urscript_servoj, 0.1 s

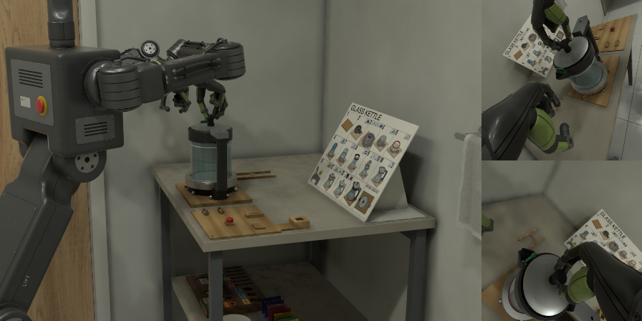R joints 97 5 -93 84 60 -89 92, 540 53 244, 0 1 -100, 98 -22 0, 18, tips 4 32 123, 25 63 125, 6 66 125, -10 42 56, -22 42 51. L joints 63 41 -39 76 87 -89 -44, 555 249 220, -1 2 -100, -37 93 2, 20, tips 17 -23 106, 17 -72 107, 6 -44 74, -10 -40 66, -21 -39 60. Torso joints 452. Base. Camera -842 -1546 623, 67 71 -24, 73 -69 0
servoj([1.6934, 0.0876, -1.6146, 1.4668, 1.0467, -1.5574, 1.6110]) # right
rq_move(207) # right
set_thumb([0.004, 0.032, 0.123]) # right
set_index([0.025, 0.063, 0.125]) # right
set_middle([0.006, 0.066, 0.125]) # right
set_ring([-0.010, 0.042, 0.056]) # right
set_little([-0.022, 0.042, 0.051]) # right
servoj([1.1078, 0.7179, -0.6819, 1.3200, 1.5118, -1.5546, -0.7613]) # left
rq_move(201) # left
set_thumb([0.017, -0.023, 0.106]) # left
set_index([0.017, -0.072, 0.107]) # left
set_middle([0.006, -0.044, 0.074]) # left
set_ring([-0.010, -0.040, 0.066]) # left
set_little([-0.021, -0.039, 0.060]) # left
set_torso([0.452])
set_base([0.000, 0.000, 0.0000])

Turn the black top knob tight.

servoj([1.6817, 0.1017, -1.6178, 1.4715, 1.0525, -1.5310, 1.5643]) # right
rq_move(247) # right
set_thumb([0.019, 0.067, 0.108]) # right
set_index([0.021, 0.047, 0.118]) # right
set_middle([0.005, 0.049, 0.117]) # right
set_ring([-0.011, 0.042, 0.056]) # right
set_little([-0.021, 0.042, 0.051]) # right
servoj([1.1094, 0.7165, -0.6826, 1.3168, 1.5113, -1.5552, -0.7621]) # left
set_thumb([0.017, -0.022, 0.106]) # left
set_index([0.017, -0.072, 0.108]) # left
set_base([0.000, 0.000, 0.0001])
